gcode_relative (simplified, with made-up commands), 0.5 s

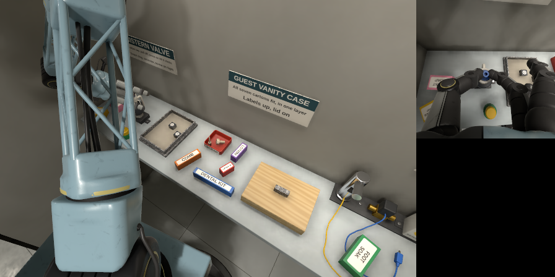R 615 469 167, 66 -21 -72, -25 -97 5, 6, tips 0 -15 175, 30 95 176, 0 13 177, -30 105 172. Camera 102 -169 745, 55 29 -78, 41 -91 -5

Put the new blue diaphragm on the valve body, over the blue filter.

G91 G1 X0.1 Y0.1 Z-2.8 A0.0 B0.0 C0.0 S0.0
M100 (thumb) 0.0 -8.6 4.2
M100 (middle) 0.0 12.9 7.8
M100 (ring) 0.0 -1.7 0.8
